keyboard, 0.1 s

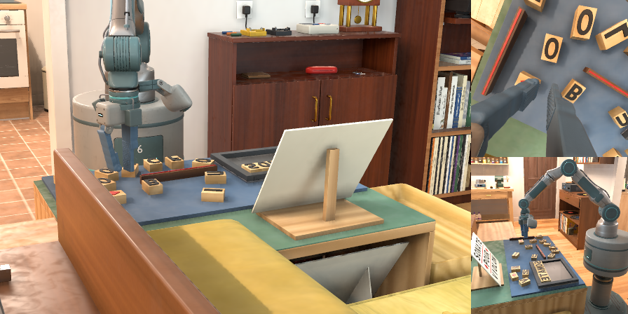R -235 433 1419, 1 100 1, 74 -1 67, 20. Base. Camera 515, 1 28 96, 100 -2 0

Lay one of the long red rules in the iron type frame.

> a21 f1 s13 e4
